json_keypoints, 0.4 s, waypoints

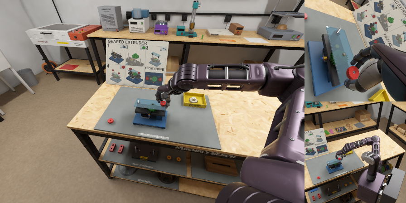R 470 -239 128, -1 -1 -100, 99 13 -1, 32, tips 12 17 104, 20 61 105, 5 62 105, -8 34 51, -18 34 46. Base. Head -24 42. Camera 127 -37 492, 68 -30 -67, -40 -92 0
{"arm": {"points": [471.1, -238.0, 247.9, 444.6, -242.4, 128.1, 495.8, -235.6, 127.7], "thumb": [12.4, 17.1, 103.9], "index": [20.1, 61.1, 104.9], "middle": [5.1, 61.5, 104.7], "ring": [-8.4, 34.4, 50.9], "little": [-18.4, 33.7, 45.6]}, "base": [0.0, 0.0, 0.000], "head": [-0.413, 0.729]}

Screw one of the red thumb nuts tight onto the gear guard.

{"arm": {"points": [470.7, -240.4, 248.0, 454.8, -261.4, 128.1, 486.5, -220.5, 127.9], "thumb": [12.6, 16.9, 103.9], "index": [20.1, 61.2, 104.9], "middle": [4.8, 61.5, 104.7], "ring": [-8.3, 34.2, 53.8], "little": [-17.4, 33.2, 48.7]}, "head": [-0.411, 0.730]}
